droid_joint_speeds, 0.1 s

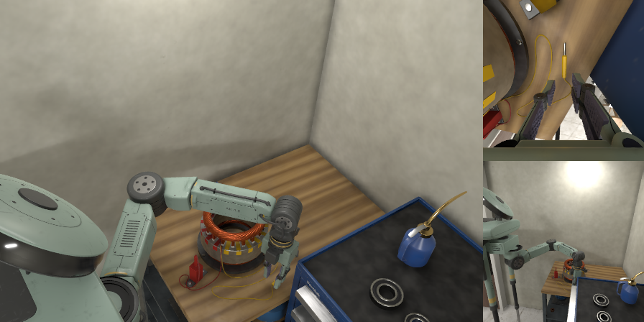R joints -55 96 84 108 -101 -95 108, 687 1 850, -6 -2 -100, 31 -95 0, 30. Torso joints 606. Base. Camera 107 -551 1989, 46 58 -67, 81 -59 5

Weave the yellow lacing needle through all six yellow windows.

[0.00, -0.15, 0.14, 0.08, 0.18, 0.10, -0.05, 0.80, 0.001, 0.000, 0.000, 0.00]
